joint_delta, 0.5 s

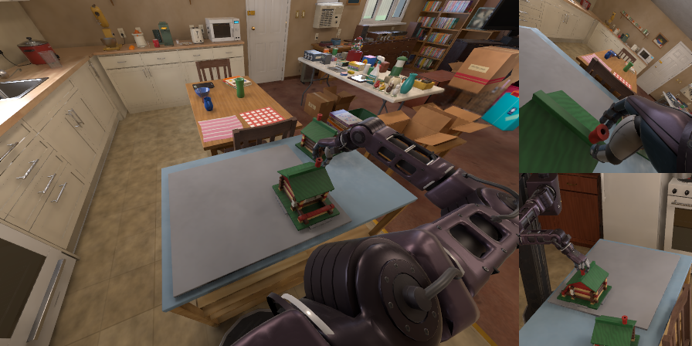R joints 113 118 -107 107 76 -58 12, 318 -539 1024, 5 3 -100, 94 -34 3, 33, tips 12 16 104, 20 62 105, 5 62 105, -8 34 54, -18 33 48. Torso joints 718. Base. Head -42 45. Camera 110 -58 1441, 52 -47 -71, -67 -75 0

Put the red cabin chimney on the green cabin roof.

R471487615633490390633501t500500500i500500500m500501500r500500502l501500502 B500500500 E500500
